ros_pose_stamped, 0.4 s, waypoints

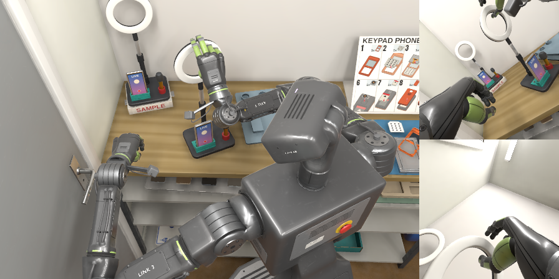R 556 33 411, 99 -16 0, 1 6 100, 45, tips 15 16 124, 24 76 126, 6 76 126, -10 41 61, -22 40 55. L 458 301 186, 37 -21 -90, -79 45 -43, 4, tips 15 -37 124, 24 -56 125, 6 -56 125, -10 -40 66, -22 -39 60. Base. Camera -313 385 1148, 57 -24 -78, -45 -89 -5
right_pose: {position: {x: 0.5558, y: 0.0325, z: 0.4107}, orientation: {x: 0.525, y: 0.476, z: 0.442, w: 0.550}}
right_gripper: {position: 0.0449}
right_thumb: {thumb_x: 0.0150, thumb_y: 0.0159, thumb_z: 0.1240}
right_index: {index_x: 0.0240, index_y: 0.0756, index_z: 0.1261}
right_middle: {middle_x: 0.0057, middle_y: 0.0759, middle_z: 0.1260}
right_ring: {ring_x: -0.0099, ring_y: 0.0414, ring_z: 0.0611}
right_little: {little_x: -0.0217, little_y: 0.0396, little_z: 0.0552}
left_pose: {position: {x: 0.4584, y: 0.3013, z: 0.1858}, orientation: {x: -0.490, y: 0.844, z: -0.187, w: 0.113}}
left_gripper: {position: 0.0043}
left_thumb: {thumb_x: 0.0148, thumb_y: -0.0371, thumb_z: 0.1242}
left_index: {index_x: 0.0235, index_y: -0.0564, index_z: 0.1253}
left_middle: {middle_x: 0.0063, middle_y: -0.0564, middle_z: 0.1250}
left_ring: {ring_x: -0.0099, ring_y: -0.0398, ring_z: 0.0662}
left_little: {little_x: -0.0215, little_y: -0.0389, little_z: 0.0600}
base: {forward: 0.0000, left: 0.0000, turn_left: 0.000}

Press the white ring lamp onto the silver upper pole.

right_pose: {position: {x: 0.5441, y: 0.0345, z: 0.4105}, orientation: {x: 0.527, y: 0.475, z: 0.443, w: 0.548}}
right_gripper: {position: 0.0411}
right_thumb: {thumb_x: 0.0150, thumb_y: 0.0187, thumb_z: 0.1238}
right_index: {index_x: 0.0239, index_y: 0.0754, index_z: 0.1263}
right_middle: {middle_x: 0.0066, middle_y: 0.0750, middle_z: 0.1254}
right_ring: {ring_x: -0.0099, ring_y: 0.0406, ring_z: 0.0636}
right_little: {little_x: -0.0207, little_y: 0.0386, little_z: 0.0592}
left_pose: {position: {x: 0.4580, y: 0.3013, z: 0.1859}, orientation: {x: -0.490, y: 0.844, z: -0.187, w: 0.113}}
left_gripper: {position: 0.0045}
left_thumb: {thumb_x: 0.0149, thumb_y: -0.0367, thumb_z: 0.1240}
left_index: {index_x: 0.0236, index_y: -0.0560, index_z: 0.1255}
left_middle: {middle_x: 0.0063, middle_y: -0.0565, middle_z: 0.1248}
left_ring: {ring_x: -0.0099, ring_y: -0.0397, ring_z: 0.0661}
left_little: {little_x: -0.0213, little_y: -0.0389, little_z: 0.0601}
base: {forward: -0.0001, left: -0.0001, turn_left: -0.001}
